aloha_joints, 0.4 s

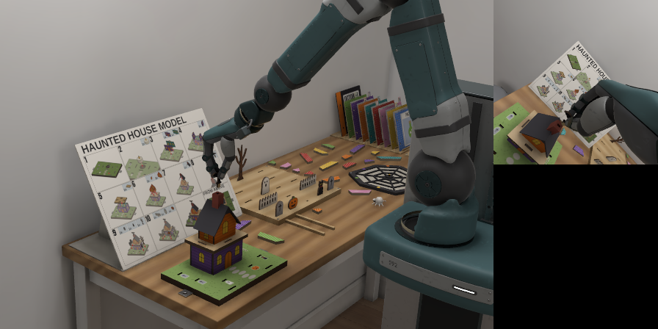R joints 89 13 127 0 -4, 79 -495 1035, -4 -7 -100, 7 -100 7, 0, tips 15 39 124, 21 54 125, 5 53 125. Torso joints 674. Base. Camera 1232 487 1620, -74 -58 -35, -63 78 3
[1.558, 0.218, 2.214, -0.003, -0.076, 0.00, 0.015, 0.039, 0.124, 0.021, 0.054, 0.125, 0.005, 0.053, 0.125, 0.674, 0.000, 0.000, 0.000]

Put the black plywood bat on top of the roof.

[1.554, 0.243, 2.213, -0.020, -0.085, 0.00, 0.016, 0.046, 0.121, 0.020, 0.050, 0.123, 0.005, 0.049, 0.124, 0.674, 0.000, 0.000, 0.000]
